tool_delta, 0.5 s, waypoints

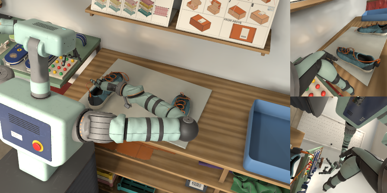R -156 892 1005, -41 34 85, -89 -34 -29, 60, tips 13 -10 103, 13 87 105, 6 37 62. L -323 916 1172, 16 88 -44, -76 -17 -63, 61, tips 13 11 103, 13 -88 104, 5 -37 63. Base. Camera 1123, 4 70 72, 100 -5 0

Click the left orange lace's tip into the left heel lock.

done
